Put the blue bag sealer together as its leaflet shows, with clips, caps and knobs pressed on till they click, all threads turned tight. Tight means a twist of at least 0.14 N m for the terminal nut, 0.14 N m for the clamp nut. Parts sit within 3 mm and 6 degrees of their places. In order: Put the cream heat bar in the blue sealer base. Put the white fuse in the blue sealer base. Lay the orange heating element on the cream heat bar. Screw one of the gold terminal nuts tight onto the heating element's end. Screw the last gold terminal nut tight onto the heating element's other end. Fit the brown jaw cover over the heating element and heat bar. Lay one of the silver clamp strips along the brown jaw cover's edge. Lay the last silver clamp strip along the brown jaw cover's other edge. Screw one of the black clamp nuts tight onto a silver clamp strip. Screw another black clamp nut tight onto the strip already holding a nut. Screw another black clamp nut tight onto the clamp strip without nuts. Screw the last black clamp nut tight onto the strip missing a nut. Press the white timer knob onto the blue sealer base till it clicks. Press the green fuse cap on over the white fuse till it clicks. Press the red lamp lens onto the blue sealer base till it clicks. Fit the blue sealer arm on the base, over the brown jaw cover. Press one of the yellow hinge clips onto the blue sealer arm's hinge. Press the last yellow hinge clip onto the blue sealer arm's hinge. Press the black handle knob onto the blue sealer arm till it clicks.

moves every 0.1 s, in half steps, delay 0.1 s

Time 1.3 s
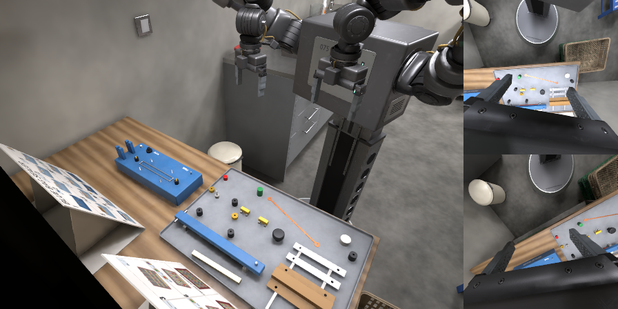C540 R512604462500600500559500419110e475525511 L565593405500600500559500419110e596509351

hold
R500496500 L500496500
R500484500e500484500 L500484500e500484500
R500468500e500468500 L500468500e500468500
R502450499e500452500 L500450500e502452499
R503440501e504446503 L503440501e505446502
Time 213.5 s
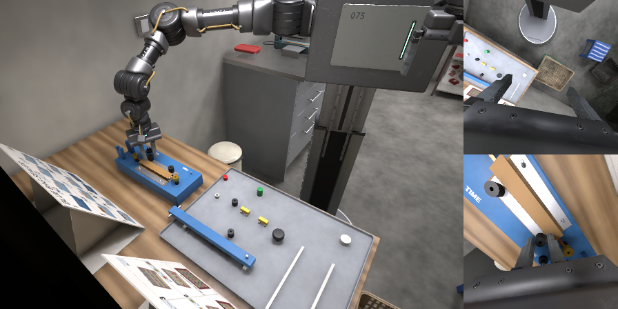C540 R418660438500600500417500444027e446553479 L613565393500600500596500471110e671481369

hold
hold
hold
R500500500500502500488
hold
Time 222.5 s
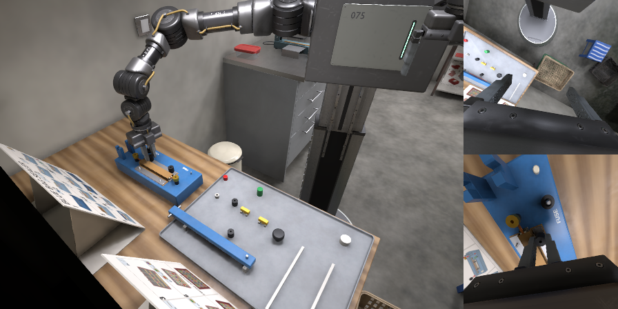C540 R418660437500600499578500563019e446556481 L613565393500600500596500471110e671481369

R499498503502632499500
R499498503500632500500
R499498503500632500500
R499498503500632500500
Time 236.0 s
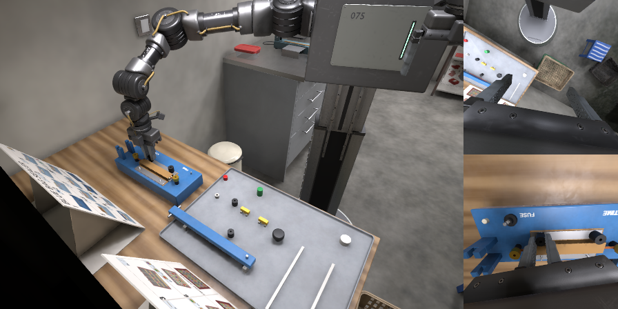C540 R418660438500600500591500458019e446557481 L613565393500600500596500471110e671481369

hold
R501500502
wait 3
R500488500
R504474498500498500505
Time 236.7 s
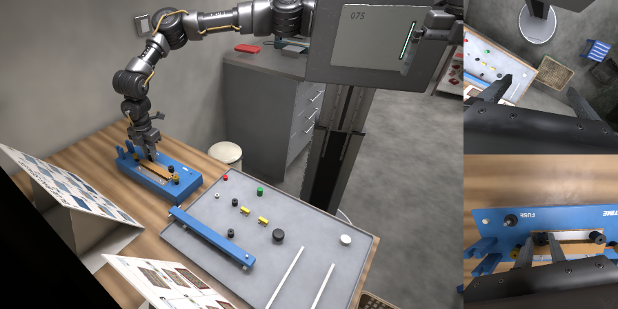C540 R418660438500600500591500458030e446557481 L613565393500600500596500471110e671481369

R524464486500482500500
R553464471500460500500
R587474451500432500500
R612484439500414500500
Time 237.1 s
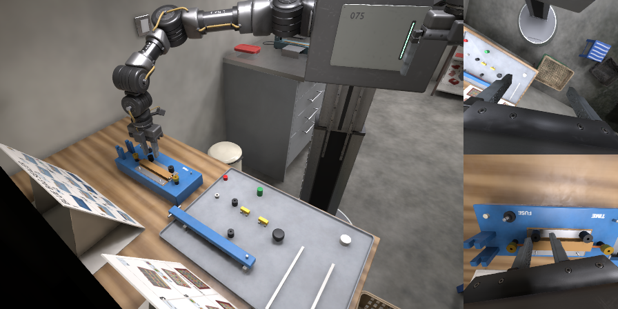C540 R422654435500600500595500468035e446555483 L613565393500600500596500471110e671481369

R629494428500400500500e497502459
R633500426500396500500e499508445
R633506426499394498500e500512426
R632512429501396497500e504518415
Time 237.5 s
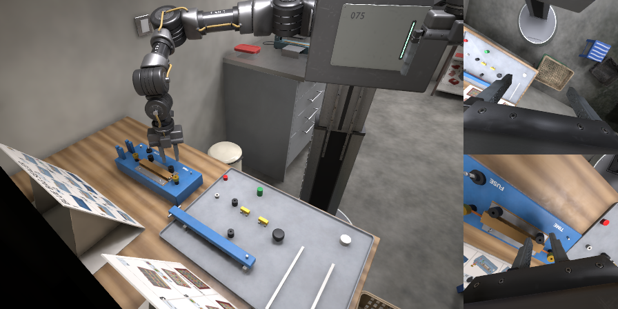C540 R444652423499600500596501528035e446555477 L613565393500600500596500471110e671481369

R632516429502396499500e508518402
R632518429500398500500
R630524430500398500500
R630530430500400500500
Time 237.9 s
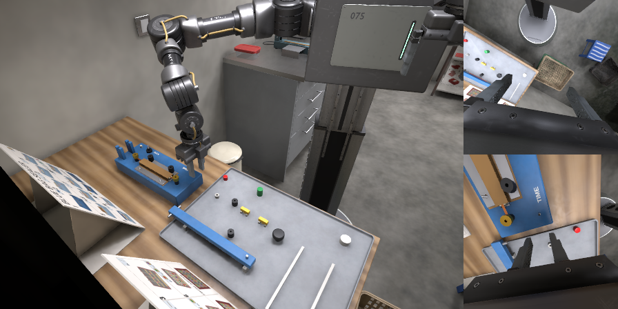C540 R468655410500600500557500582035e448559459 L613565393500600500596500471110e671481369

R619538435500408500500
R605544442499418498500
R576550459499440498500
R548546476500462500500
